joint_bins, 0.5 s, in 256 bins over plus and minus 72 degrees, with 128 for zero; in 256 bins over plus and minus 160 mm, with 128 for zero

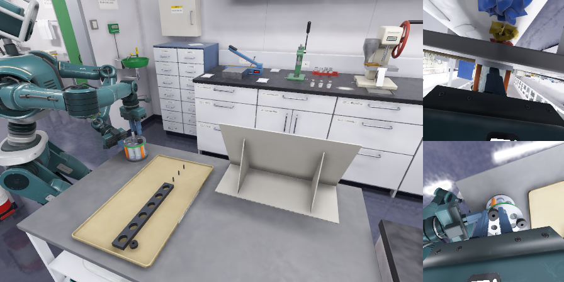R joints 92 46 -100 110 -91 82 -157, 426 -177 108, 0 0 -100, 66 -75 0, 22. L joints 82 -3 -133 103 -19 -54 -59, 376 -175 25, 53 -75 -39, 82 57 1, 0. Torso joints 377. Base. Camera 388 -1202 592, 33 81 -49, 92 -38 -2

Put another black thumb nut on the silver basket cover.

125 128 129 128 126 128 215 39 127 128 128 127 127 128 128 1 132 128 128 128
